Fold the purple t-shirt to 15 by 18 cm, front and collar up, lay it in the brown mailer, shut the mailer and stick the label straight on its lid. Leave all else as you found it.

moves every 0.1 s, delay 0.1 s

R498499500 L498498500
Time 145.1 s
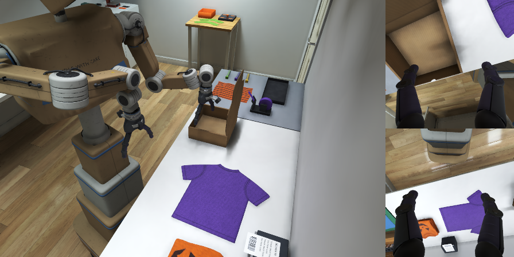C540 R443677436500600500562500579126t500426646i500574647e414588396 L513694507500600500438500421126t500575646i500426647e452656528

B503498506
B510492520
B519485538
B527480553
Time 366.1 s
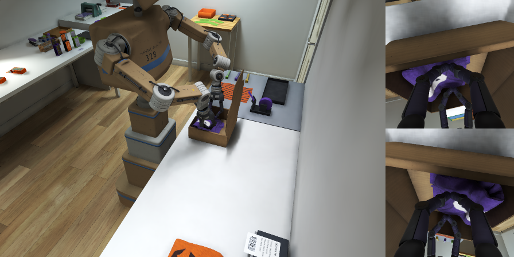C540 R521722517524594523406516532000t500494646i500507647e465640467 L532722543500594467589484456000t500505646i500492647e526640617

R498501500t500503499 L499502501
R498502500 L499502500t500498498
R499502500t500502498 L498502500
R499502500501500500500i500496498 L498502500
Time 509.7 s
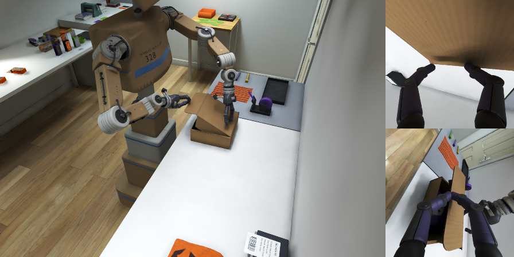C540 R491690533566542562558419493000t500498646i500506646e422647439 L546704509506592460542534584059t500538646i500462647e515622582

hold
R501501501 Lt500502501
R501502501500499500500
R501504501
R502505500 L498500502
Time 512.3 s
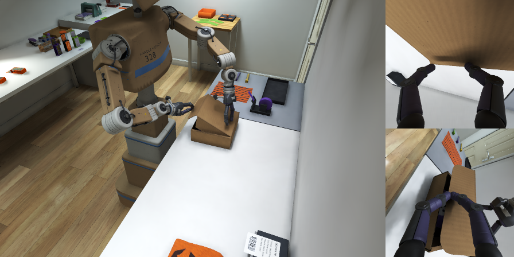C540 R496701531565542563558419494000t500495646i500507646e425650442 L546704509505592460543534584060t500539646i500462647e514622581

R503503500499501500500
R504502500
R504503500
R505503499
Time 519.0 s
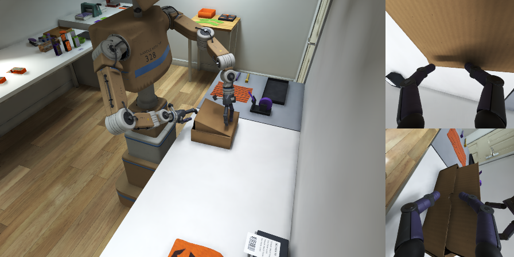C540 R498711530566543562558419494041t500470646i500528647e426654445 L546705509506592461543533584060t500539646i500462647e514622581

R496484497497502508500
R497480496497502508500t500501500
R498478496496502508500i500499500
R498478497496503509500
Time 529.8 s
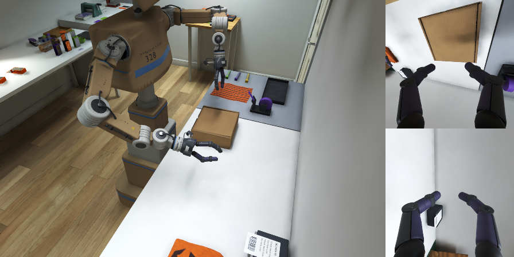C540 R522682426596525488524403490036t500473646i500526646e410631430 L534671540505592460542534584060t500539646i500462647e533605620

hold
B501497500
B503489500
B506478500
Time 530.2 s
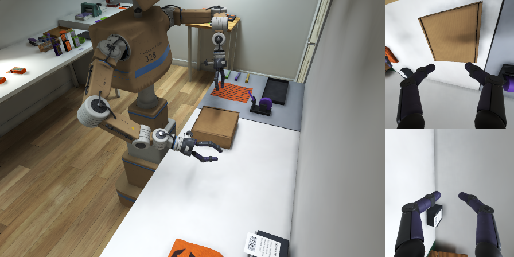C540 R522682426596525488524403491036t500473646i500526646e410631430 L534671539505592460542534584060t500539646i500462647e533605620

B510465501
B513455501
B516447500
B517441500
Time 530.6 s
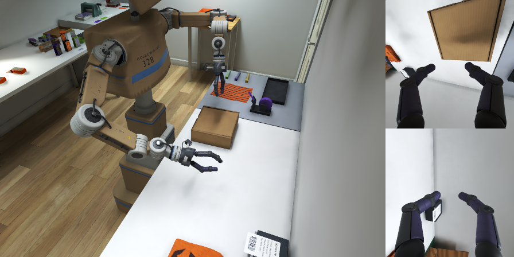C540 R521682410596525488524403490036t500473646i500526646e409631416 L532671523505592460542534584060t500539646i500462647e531605606

B518436501
B519435501
B518438501
B517442500
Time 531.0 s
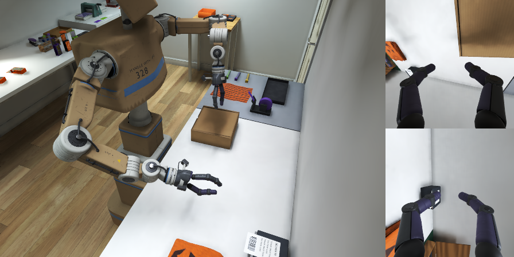C540 R518682382596525489524403490036t500473646i500526646e406631389 L529671495505592460542534584060t500539646i500462647e529605579

B515448500
B513456500
B509467501
B506478501
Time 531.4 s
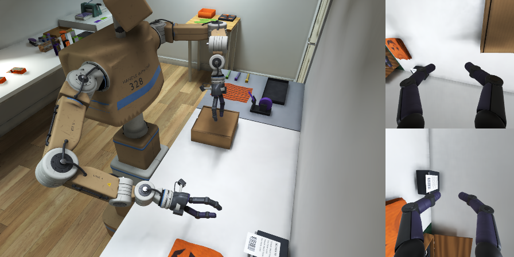C540 R516682361596525489524403490036t500473646i500526646e404631366 L527671474505592461542534584060t500539646i500462647e526605557

hold
hold
hold
hold
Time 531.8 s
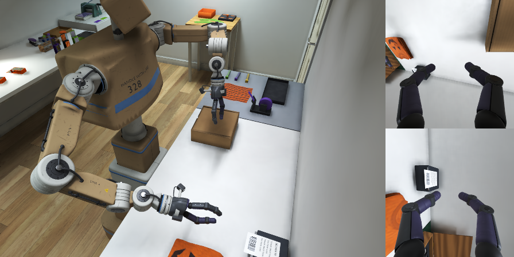C540 R516682358596525489524403491036t500473646i500526646e403631360 L527671471505592460542534584060t500539646i500462647e526605552

hold
L499499499
R499503502e497512502 L499504502e500512499
R500510503e492526504 L499512503e501526498
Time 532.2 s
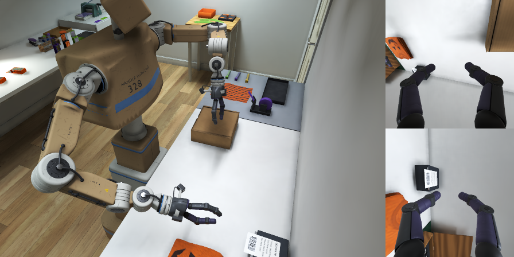C540 R516682357596525489524403490036t500473646i500526646e403631361 L527671470505592460542534584060t500539646i500462647e526605551

R499519503e491536505 L499520502e500535497
R499525501e493540506 L499525501e500538496
R499527501e494542507 L500528501e500539496
R500523501e495538507 L500524501e500534497
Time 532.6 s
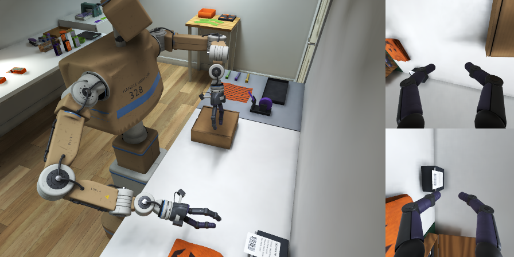C540 R516692358596525489524403491036t500473646i500526646e400644362 L527681471505592460542534584060t500539646i500462647e526618551

R499519501e496534506 L499520502e500529497
R499515501e495532505 L499516502e500526497
R499508501e495527505 L499509501e500517497
Re497516504 L499502501
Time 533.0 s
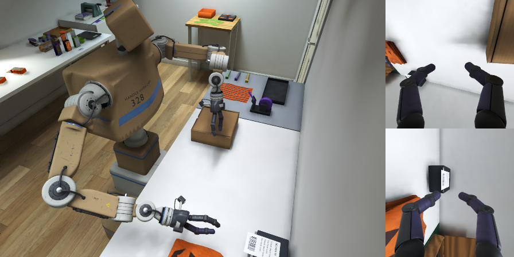C540 R516701358596525489524403491036t500473646i500526646e397659365 L527689471505592460542534584060t500539646i500462647e526631550

hold
hold
hold
hold
R505502500
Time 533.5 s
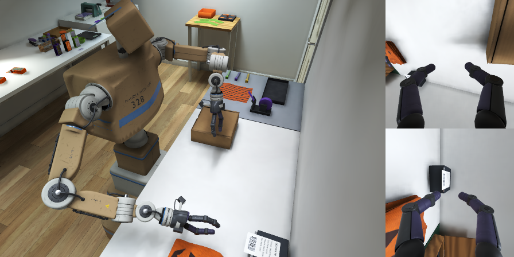C540 R516701358596525489524403491036t500473646i500526646e395662366 L527689471505592460542534584060t500539646i500462647e526633550

R511505499
R514507498500500501500
R515508498
R517509498
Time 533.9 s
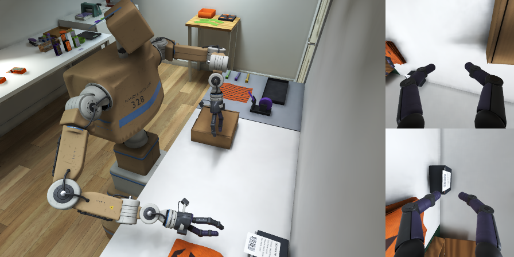C540 R520703357596525489524404490036t500473646i500526646e399665367 L527689471505592460542534584060t500539646i500462647e526633550

R518510498
R518509498500501501500
R518509498
R518509497500500501500
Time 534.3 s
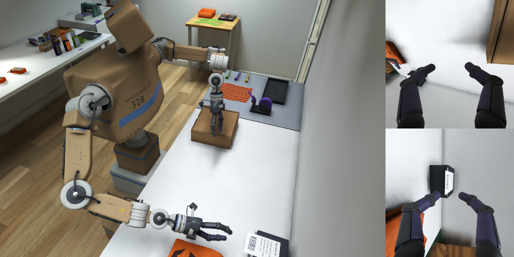C540 R527708355596526489525404490036t500473646i500526646e407669370 L527689471505592460542534584060t500539646i500462647e526633550

R518508498500500502500
R517506498
R515505499500501501500
R513504499
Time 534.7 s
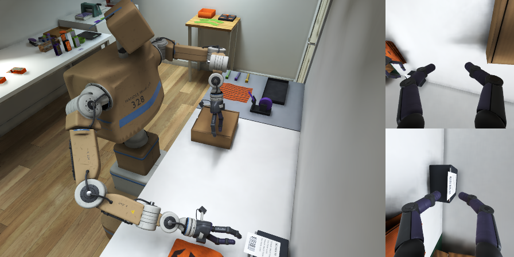C540 R535712354595528489527404490036t500473646i500526646e416672373 L527689471505592460542534584060t500539646i500462647e526633550

R513504499
R512503499
R511502500
R509501500
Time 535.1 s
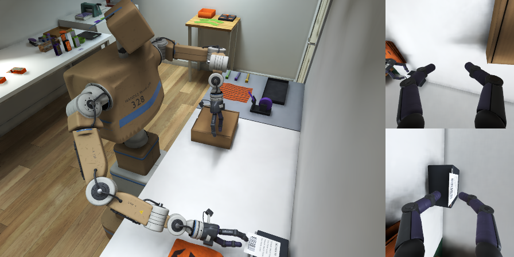C540 R541715353595528488527404490036t500473646i500526646e423673376 L527689471505592460542534584060t500539646i500462647e526633550

R507501500
R507500501
R506499501
R504499501
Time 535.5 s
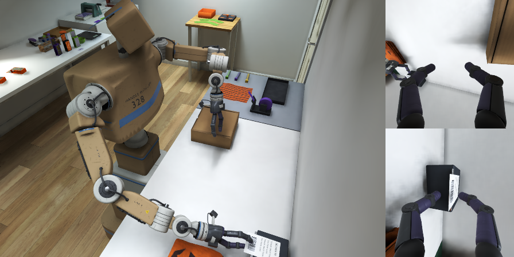C540 R545716353595528488527404490036t500473646i500526646e429672379 L527689471505592460542534584060t500539646i500462647e526633550

R503498500
hold
hold
hold
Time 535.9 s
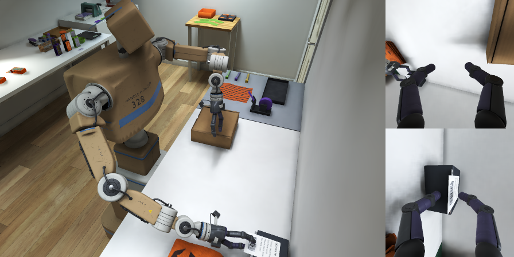C540 R547716352595528488527404490036t500473646i500526646e431672380 L527689471505592460542534584060t500539646i500462647e526633550

hold
hold
hold
R498497502
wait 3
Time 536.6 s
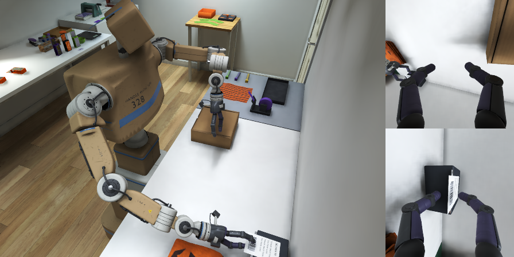C540 R546716352595528488527404490036t500473646i500526646e431672380 L527689471505592460542534584060t500539646i500462647e526633550

Rt500504500i500495500
hold
R499497501t500504500i500495500
Rt500504500i500495500
Rt500504500i500495500
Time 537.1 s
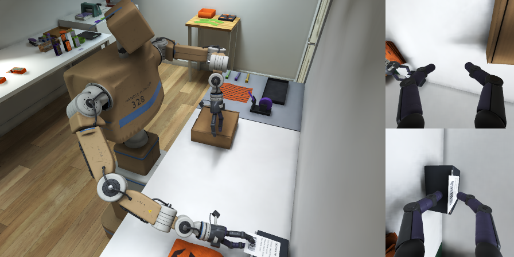C540 R546716352595528488527404490028t500477646i500521646e431672380 L527689471505592460542534584060t500539646i500462647e526633550

Rt500504500i500495500
Rt500504500i500495500
Rt500504500i500495500
Rt500504500i500495500
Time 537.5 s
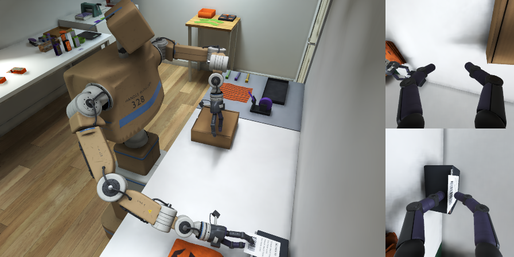C540 R546716352595528488527404490017t500482646i500516647e431672379 L527689471505592460542534584060t500539646i500462647e526633550

Rt500504500i500495500
Rt500504500i500495500
Rt500504500i500495500
Rt500504500i500495500
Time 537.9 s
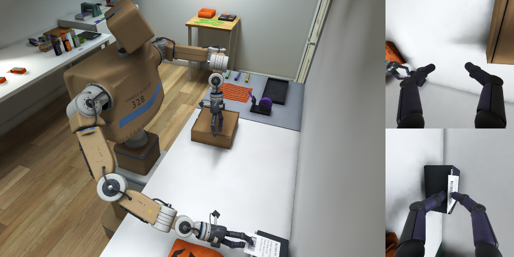C540 R546716352595528488527404490007t500487646i500510647e431672379 L527689471505592460542534584060t500539646i500462647e526633550

Rt500504500i500495500
Rt500504501i500500499
Rt500504500i500500499
Rt500501499i500495498
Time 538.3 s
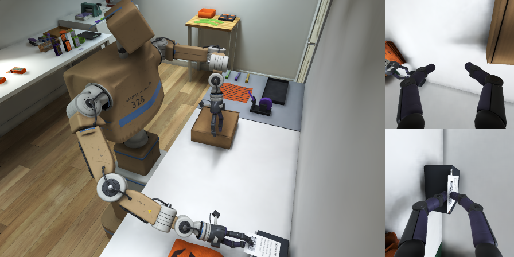C540 R546716352595528488527404490000t500491646i500508647e431672379 L527689471505592460542534584060t500539646i500462647e526633550

Rt500503497i500489496
R499497502t500505497i500485494
Rt500507497i500485494
R498497502i500487494
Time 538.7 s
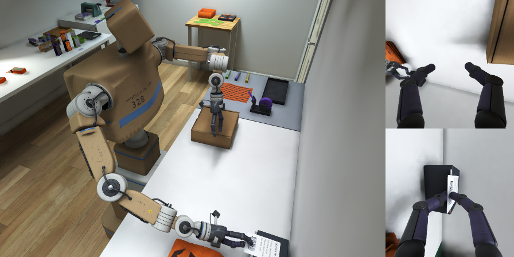C540 R547715352595528488527404490000t500492645i500506646e431672379 L527690471505592460542534584060t500539646i500462647e526633550

Rt500508496
hold
hold
hold
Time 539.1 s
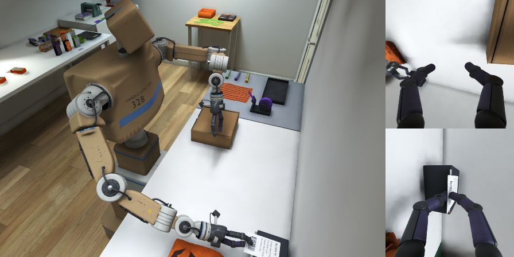C540 R547715352595528488527404490000t500492645i500506646e430672379 L527690471505592460542534584060t500539646i500462647e526633550

hold
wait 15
R498498502
R497496502
R497494502
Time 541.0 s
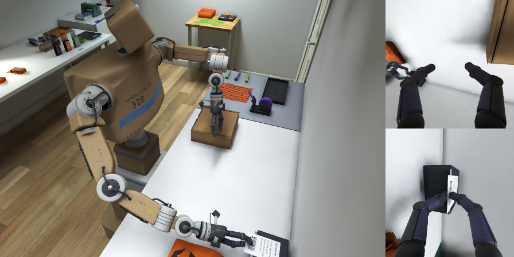C540 R547715352595528488527404490000t500492645i500506646e430672379 L527690471505592460542534584060t500539646i500462647e526633550

R496493503
R495492503
R495492503
R498492501
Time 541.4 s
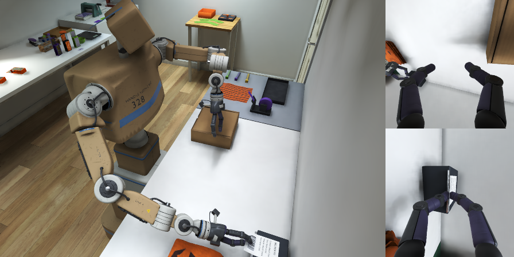C540 R546713353595528488527404490000t500493645i500505646e428672378 L527689471505592460542534584060t500539646i500462647e526633550

R499492501
R498492501
R497492502
R497492502
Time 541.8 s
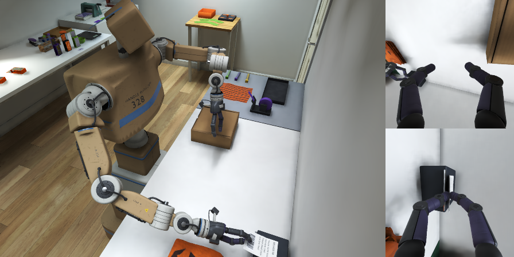C540 R545711353595528488527404490000t500493645i500505646e427671377 L527690471505592460542534584060t500539646i500462647e526633550

R498493502
R498494502
R497493502
R497493502
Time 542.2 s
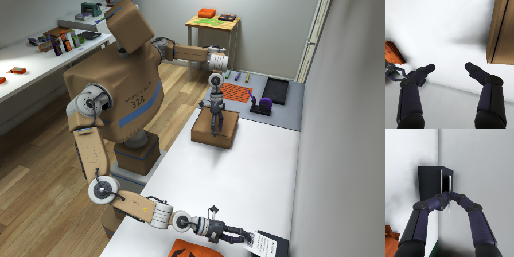C540 R544709353595528488527404490000t500493645i500505646e425671376 L527689471505592460542534584060t500539646i500462647e526633550

R498496502
hold
hold
hold
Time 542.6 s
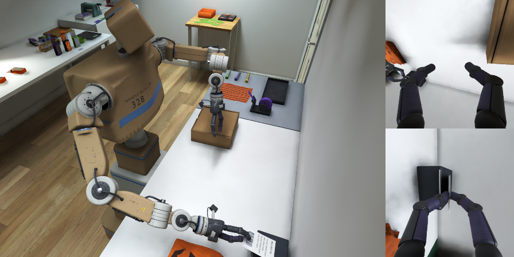C540 R544708353595528488527404490000t500493645i500505646e424670375 L527689471505592460542534584060t500539646i500462647e526633550

R500496501 L499497501
R500489501e503497505 L499490501e499492499
R499480502e503493509 L499482501e499484499
R499473502e503488511 L499474502e499477499
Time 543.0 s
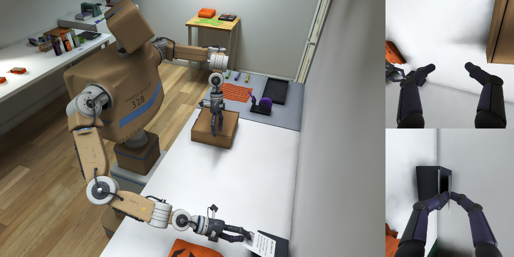C540 R544706353595528488527404490000t500493645i500505646e424670375 L527688471505592460542534584060t500539646i500462647e526632549

R499472502e504486510 L499473502e499476499
R499475502e504487510 L499475501e499477499
R499477501e505486510 L499478501e499479499
R499487501e507488511 L499487502e499486500
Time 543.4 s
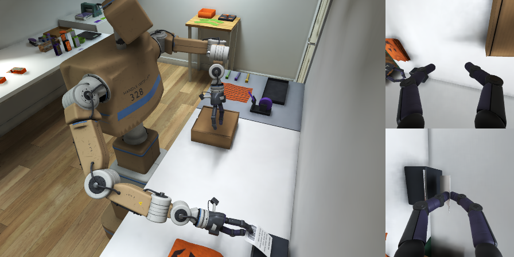C540 R544695353595528488527404490000t500493645i500505646e424665379 L527678471505592460542534584060t500539646i500462647e526621549

Re507495508
R499499502
hold
L499497501
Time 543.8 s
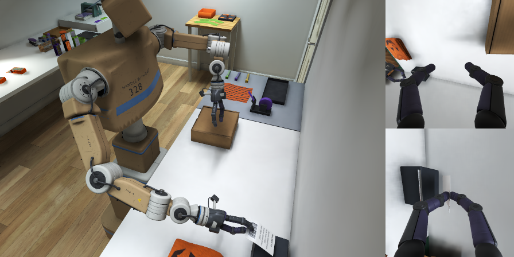C540 R544693353595528488527404490000t500493645i500505646e425662382 L527675471505592460542534584060t500539646i500462647e525618550

hold
B499502500
B497510500
B493521500
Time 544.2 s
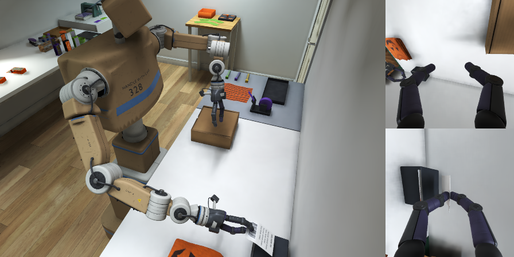C540 R544693353595528488527404490000t500493645i500505646e425662382 L527675471505592460542534584060t500539646i500462647e525618550

B489533499
B486544499
B484552500
B482557500
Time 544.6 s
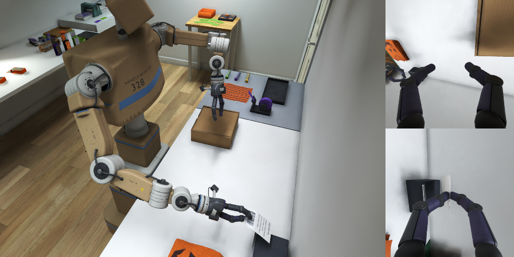C540 R545693367595528488527404490000t500493645i500505646e425663396 L528674484505592460542534584060t500539646i500462647e527618564

B481561500
B481561499
B481559499
B483552500
